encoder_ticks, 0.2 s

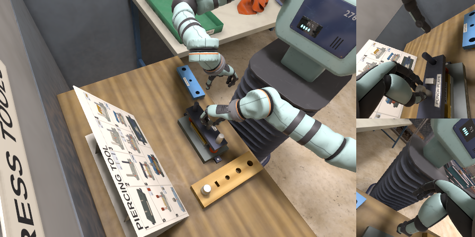R joints 50 43 -46 107 151 -129 -38, 322 -129 190, 0 0 -100, -91 41 0, 65, tips 13 1 104, 20 78 106, 5 78 105. L joints 61 29 -71 102 63 -64 48, 418 -60 132, 3 -3 -100, -55 83 -5, 11, tips 13 -26 104, 20 -50 105, 4 -49 105. Torso joints 374. Base. Camera 784 114 741, -40 -35 -85, -75 66 9
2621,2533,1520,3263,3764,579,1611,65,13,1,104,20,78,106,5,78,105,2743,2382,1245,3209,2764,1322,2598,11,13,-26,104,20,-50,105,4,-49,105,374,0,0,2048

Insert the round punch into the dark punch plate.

2622,2533,1520,3262,3764,579,1611,65,13,1,104,20,78,106,5,78,105,2734,2376,1241,3199,2754,1330,2593,0,14,-44,98,18,-41,102,4,-39,100,373,0,0,2048
